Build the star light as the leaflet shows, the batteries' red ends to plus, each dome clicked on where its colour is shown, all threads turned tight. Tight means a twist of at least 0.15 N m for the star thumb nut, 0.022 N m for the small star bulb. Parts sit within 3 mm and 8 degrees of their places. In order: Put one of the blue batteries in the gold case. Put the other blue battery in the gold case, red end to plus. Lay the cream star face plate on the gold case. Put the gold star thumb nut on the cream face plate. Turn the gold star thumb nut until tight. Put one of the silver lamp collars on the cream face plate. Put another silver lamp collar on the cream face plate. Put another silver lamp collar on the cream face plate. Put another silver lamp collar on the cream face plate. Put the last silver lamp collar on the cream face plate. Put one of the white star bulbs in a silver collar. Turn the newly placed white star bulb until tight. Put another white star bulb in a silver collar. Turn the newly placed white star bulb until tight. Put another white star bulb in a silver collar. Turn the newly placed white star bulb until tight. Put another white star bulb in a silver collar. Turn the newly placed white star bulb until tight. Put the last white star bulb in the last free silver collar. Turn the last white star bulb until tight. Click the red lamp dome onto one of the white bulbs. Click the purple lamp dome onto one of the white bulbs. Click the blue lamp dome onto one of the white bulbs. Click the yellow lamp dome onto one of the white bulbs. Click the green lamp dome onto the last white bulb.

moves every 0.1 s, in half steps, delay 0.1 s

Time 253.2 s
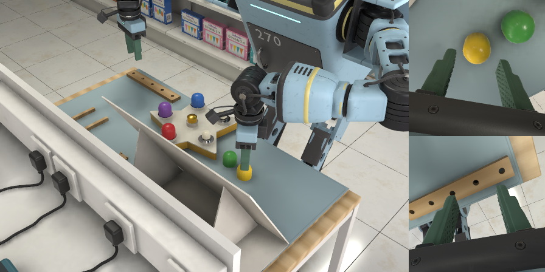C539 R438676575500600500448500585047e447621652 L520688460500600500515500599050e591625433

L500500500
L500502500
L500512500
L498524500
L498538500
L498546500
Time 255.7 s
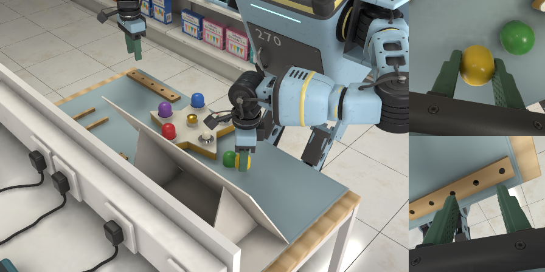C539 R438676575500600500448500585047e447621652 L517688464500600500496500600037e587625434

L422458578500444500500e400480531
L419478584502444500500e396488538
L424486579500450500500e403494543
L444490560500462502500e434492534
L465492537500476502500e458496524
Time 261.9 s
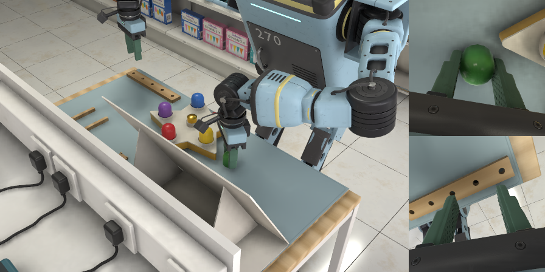C539 R438676575500600500448500585047e447620652 L511699473500600500480500598037e578632437

L499464506500484500500
L495450532500454500500e482470504
L493444559500426500500e467468510
L491448576500414500500e457474516
L491458584502412500500e450478522
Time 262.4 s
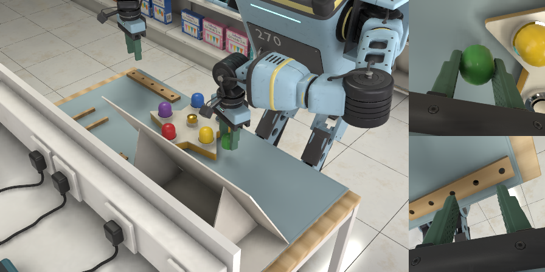C539 R438676575500600500448500585047e447620652 L510687483499600500436500577037e572625439

L490464589502412500500
L492470588502412500500
L492472588502412500500
L494484571500428500500
L494500546500448500500e465492525
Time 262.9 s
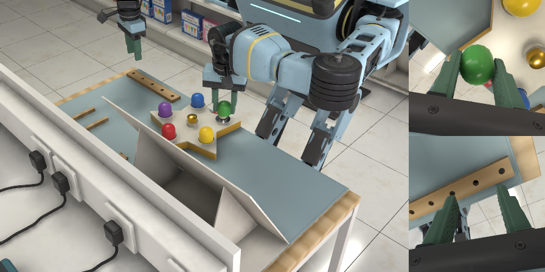C539 R438676575500600500448500585047e447620652 L508679506500600499401500510037e557621447

L497506523502470500500
L500504508
hold
hold
L500510500
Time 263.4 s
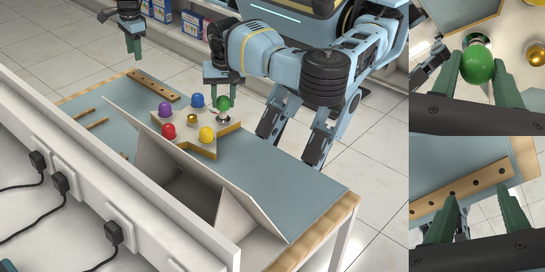C539 R438676575500600500448500585047e447620652 L508680509500600500400500497037e555621449

L502524500
L502536500
L500542498
L500536500
L500528500
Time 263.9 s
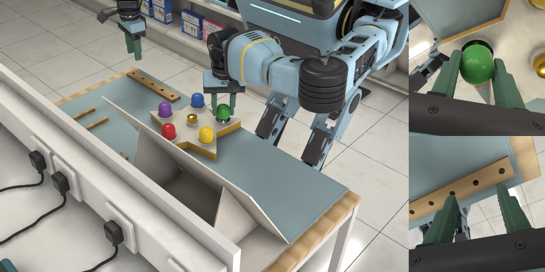C539 R438676575500600500448500585047e447620652 L508689509500600500400500497037e555626449

L500520500
L500520500
L500520498
L500518498500500500500
L500510498
L500502500
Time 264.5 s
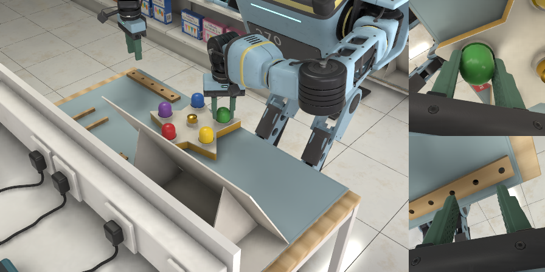C539 R438676576500600500448500585047e447620652 L508690509500600500400500497037e555627449

L500500500
hold
hold
L500500500500500500510
hold
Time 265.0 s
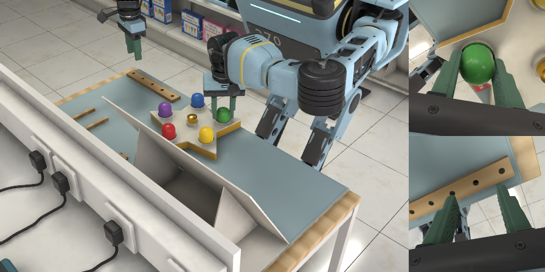C539 R438676575500600500448500585047e447620652 L508690509500600500400500497039e555627449

hold
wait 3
L500484500
L501466496
L506442480e520462487
L513428460e538454477
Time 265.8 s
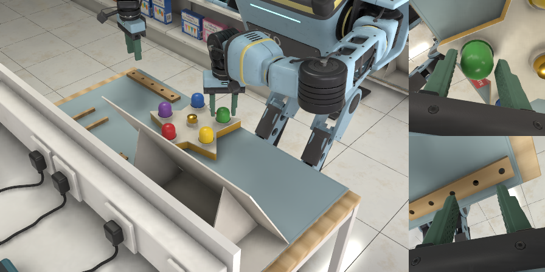C539 R438676575500600500448500585047e447620652 L508685508500600500400500497047e557623448

L525442429e563468463
L533470402500500500508e586488453
L537488387e596498455
L537494385500500500514e596500463
L536498391
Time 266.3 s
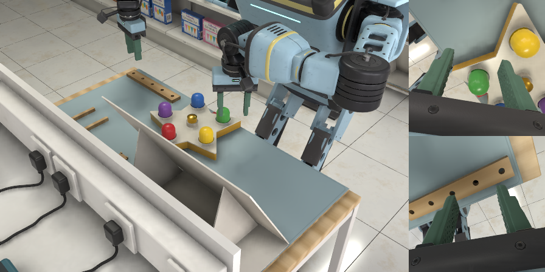C539 R438676575500600500448500585047e447620652 L515674488499600500400499497055e574618439

L533498402500500498507
L525500429
L514500456
L505500478
hold
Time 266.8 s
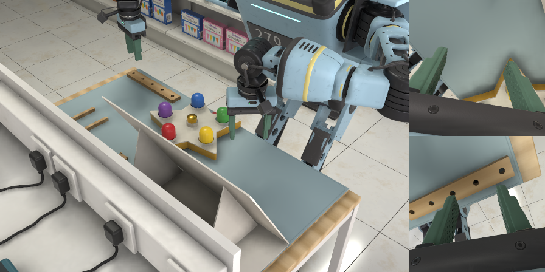C539 R438676575500600500448500585047e447620652 L522674465500600500400500497070e592620434

hold
hold
hold
hold
hold
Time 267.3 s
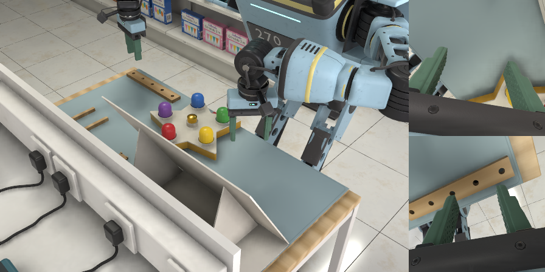C539 R438676575500600500448500585047e447620652 L522674465500600500400500497070e592620434

hold
hold
hold
hold
hold
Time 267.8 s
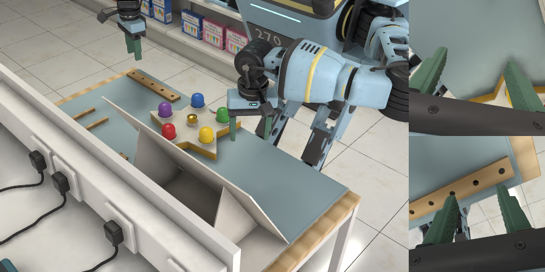C539 R438676575500600500448500585047e447620652 L522674465500600500400500497070e592620434

done
